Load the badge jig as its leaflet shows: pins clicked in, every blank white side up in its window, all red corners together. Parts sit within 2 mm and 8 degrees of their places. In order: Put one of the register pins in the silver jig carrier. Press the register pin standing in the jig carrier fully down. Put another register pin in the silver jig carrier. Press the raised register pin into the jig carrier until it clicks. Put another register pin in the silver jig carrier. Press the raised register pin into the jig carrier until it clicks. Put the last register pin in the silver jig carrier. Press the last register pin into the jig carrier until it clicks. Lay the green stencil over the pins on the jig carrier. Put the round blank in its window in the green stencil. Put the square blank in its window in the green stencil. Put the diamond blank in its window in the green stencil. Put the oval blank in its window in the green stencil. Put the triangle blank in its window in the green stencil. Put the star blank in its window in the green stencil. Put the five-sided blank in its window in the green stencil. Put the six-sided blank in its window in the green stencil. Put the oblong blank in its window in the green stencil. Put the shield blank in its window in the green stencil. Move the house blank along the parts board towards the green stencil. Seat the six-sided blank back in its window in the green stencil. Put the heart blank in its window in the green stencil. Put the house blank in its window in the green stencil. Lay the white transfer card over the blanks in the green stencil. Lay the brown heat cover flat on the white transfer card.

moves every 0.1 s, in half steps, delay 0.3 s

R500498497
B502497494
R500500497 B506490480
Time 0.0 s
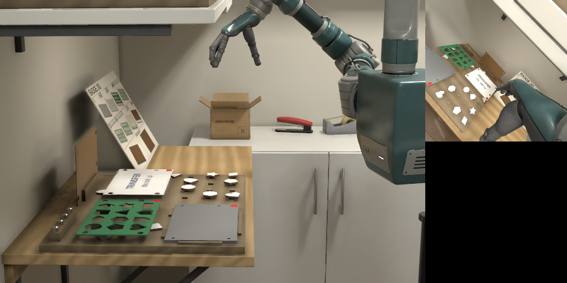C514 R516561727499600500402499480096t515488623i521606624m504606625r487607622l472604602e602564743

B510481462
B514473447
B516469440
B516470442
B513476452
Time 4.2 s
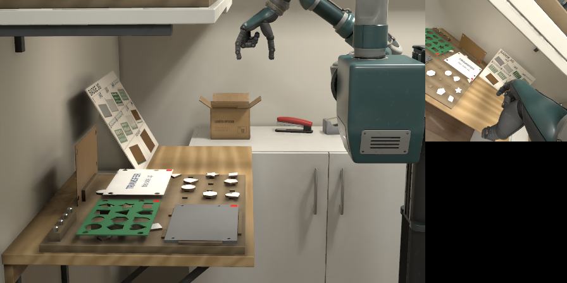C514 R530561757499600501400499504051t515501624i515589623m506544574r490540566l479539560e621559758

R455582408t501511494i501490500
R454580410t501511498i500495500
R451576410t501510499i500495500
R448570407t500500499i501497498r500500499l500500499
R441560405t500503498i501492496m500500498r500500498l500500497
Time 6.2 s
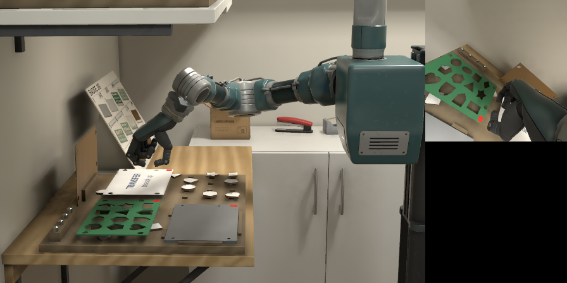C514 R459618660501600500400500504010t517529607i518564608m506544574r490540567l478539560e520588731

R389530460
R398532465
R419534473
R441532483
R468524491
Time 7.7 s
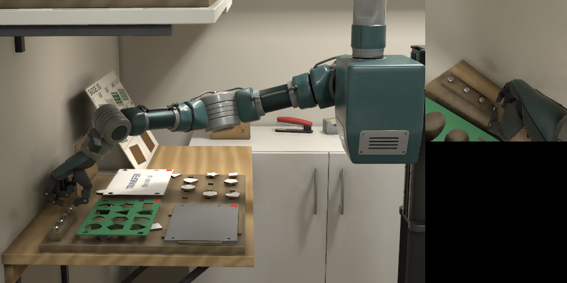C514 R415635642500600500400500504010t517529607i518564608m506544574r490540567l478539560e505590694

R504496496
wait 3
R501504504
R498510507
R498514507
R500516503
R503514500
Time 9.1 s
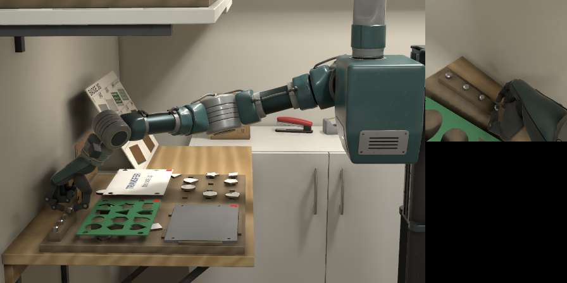C514 R415638644500600500400500504010t517529607i518564608m506544574r490540567l478539560e505592695

Rt500503500i500498500
Rt500505500i500495500
hold
Ri500495500
Rt500502500i501495500
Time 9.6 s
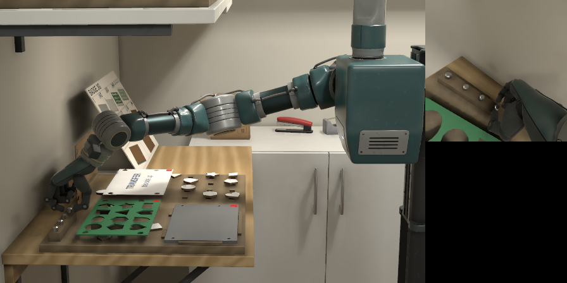C514 R415638644500600500400500505008t517530607i518564608m506544574r490540567l478539560e505592694

Ri501495500
Rt500497500i500499500
Rt500500498i500498498m500500499r500500499l501500499
Rt501504497i501496497m500500497r500500497l501500497
Rt501507497i501494497
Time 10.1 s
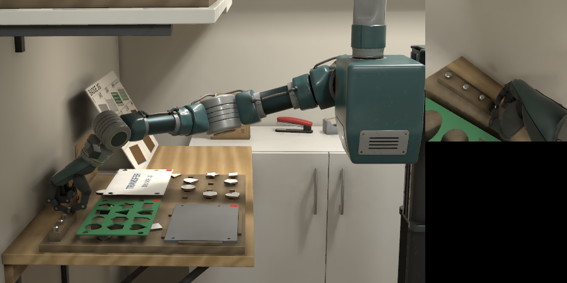C514 R415638644500600500400500505001t517534607i519557608m506544574r490540567l478539560e505592694

Rm500500497r500500497
Rm500500497r500500497l501500498
Rt500503499i501496498m500500497r500500497l501500498
Rt500502499i501497498m500500497r500500497l500500498
Rm500500497r500501497l500500498
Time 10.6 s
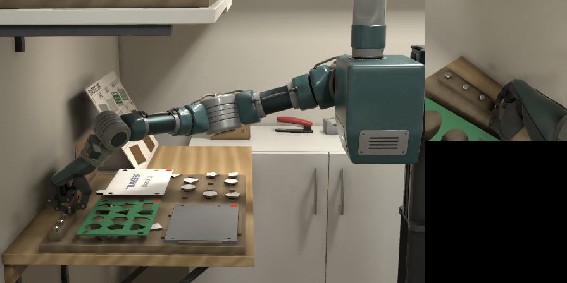C514 R415638644500600500400500505001t518534606i519557608m506544571r490540563l479539557e505592694

Rm500500497l500501498
R503496497
R503492497
R504482499
R511474501
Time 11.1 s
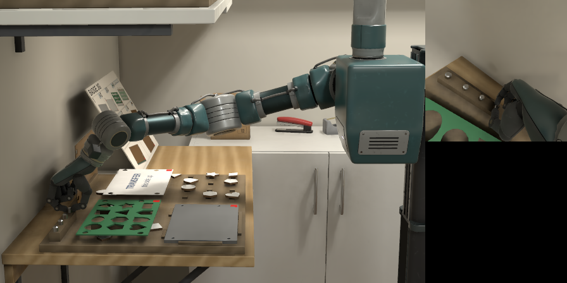C514 R415638644500600500400500505001t518534606i519557608m506544566r490541559l479540553e505592694

R530470503500504500500e501490526
R551472508500508500500e508494541
R578482515500514500500i500496498r500501500e518506559
R602492521500518500500t500503499r500501499
R619498525501520499500t500504498i500495497m500501499l500501499
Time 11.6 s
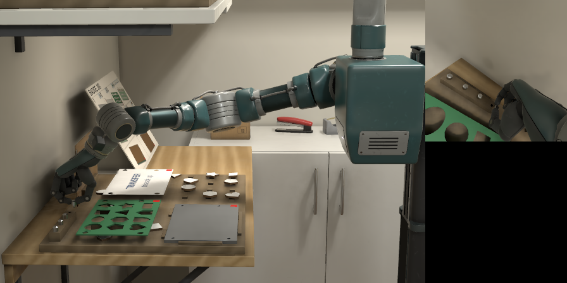C514 R419633644500600500400500507001t518534606i519557608m506544566r490541559l479540553e506590698

R628500525500522497500t500505498i501494497m500501498r499501498
R629504524500522497500l500501498e534520556
R628504525501522499500t501506497i502493496m500501498e531514550
R628504525501522499500r500501499
R629504524500522497500t501507497i502492496r500501499
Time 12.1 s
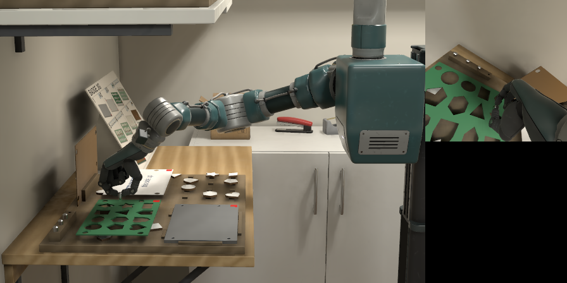C514 R447631651499600499403499524001t517534606i518557608m506545564r490542558l478541552e513594715

R629504524500522497500e527514530
R628504525502522496500e514482533
R618506523503520497500e503462530
R605510521501518499500e499460520
R580518517500514497500e499468514
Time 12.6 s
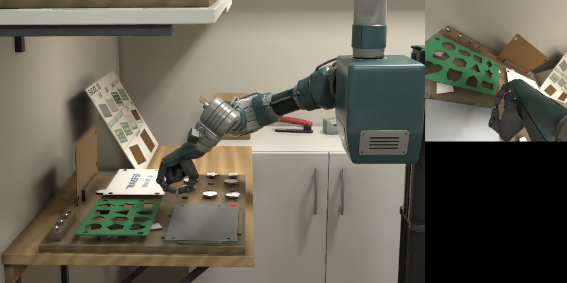C514 R481633658498600499410499543002t518534606i520556608m506545563r490543556l478542551e521599726

R555520510502510496500e495478507
R528520504e496484501
R511516498t501506498i500493496e497490500
Rt500503498i499495497e500494503
Rt500503499i499496498m500499501r500500501l500500501
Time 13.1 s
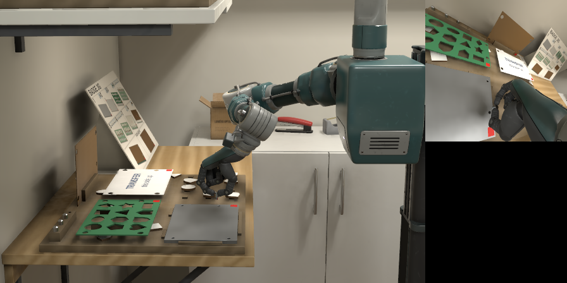C514 R502636663499600500416499554002t518534606i520556608m506545563r490543556l478542551e521591731

Rm500499502
Rr500499502l500499502
Rm500500502
hold
hold
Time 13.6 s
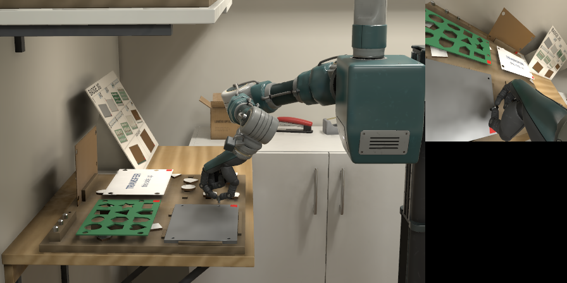C514 R502638662500600500416500554001t518534607i518556608m506544564r490543557l478542552e521590730

R501502499e500492503
R501506499e497486503
R500508497e496484501
R500508497e497486503
R501508499e499488501
R501508499e497486500
R501508499i501496497l501500500e497486503
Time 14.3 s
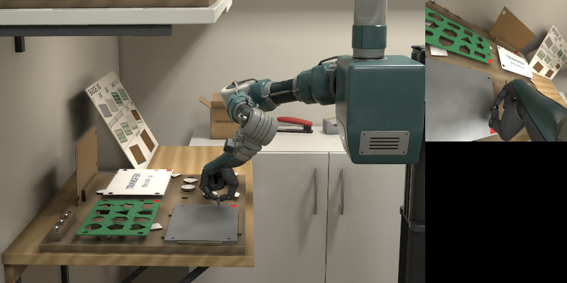C514 R502639663500600500416500554001t518534607i518556608m506545565r490542558l478541553e520588730

Rt500504499i501495497e497488500
R501506499500500500500t501505498i501494497m500500499r500501499l501501499
Rm500500498r500501498
Rt501506497i501493496l500501498
Rt501507497
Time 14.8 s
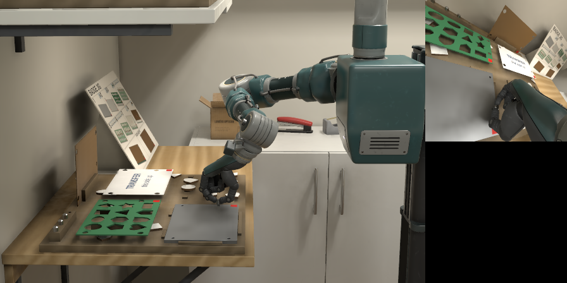C514 R502641663500600500416500554001t517534606i519556608m506545565r490542558l478541553e519584730

Rt501508497i502491495
R501506499t501511495i502489493e500496500
R501510499t501512495i502488493e497490497
R501512499i502488493m500501499r500501499e496486498
R500512497e496490496
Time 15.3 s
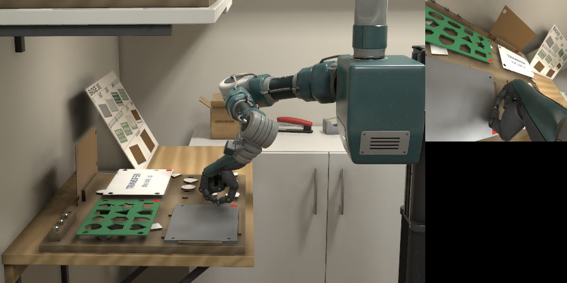C514 R502641662500600500416500554001t518534606i519556608m506545564r490543557l478542551e519584730

Re497494497
R501510499t503511495
hold
hold
R501508499t502506498i499493496
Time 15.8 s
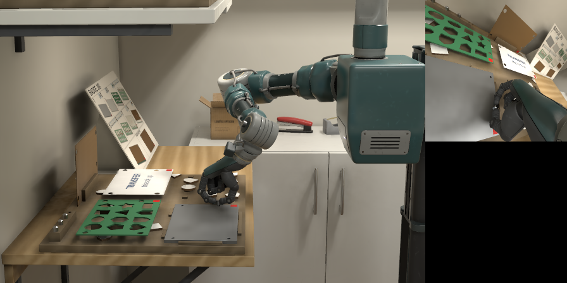C514 R502641662499600500416500554001t516534606i522556607m506545563r490543556l478542551e517580729

R501502499t499500500i500499500
R501498499t499499500i500501500e499492499
R501496499t500498500i501502500e496482498
R503492497t500497500i501503500e494476500
R503488497t500497500i501504500m500500501r500500501e496478496
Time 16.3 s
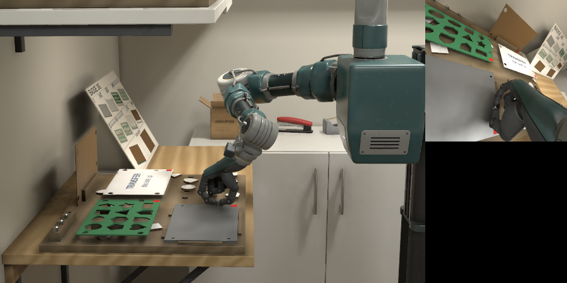C514 R502642662500600500416500554002t516534606i521556608m506546563r490543556l478542551e517581729

R509484495t500496500i499507500m500499505r500500503l500499501e494476497
R513482494t501498500i498506500m500499506r500498506l501498505e493474493
R519490488i497504500m500500506r500499503l500498504e489482485
R522498486i496501500m500500506r500498506l501498506e488492481
R516508488m500499505l500499504e492502488
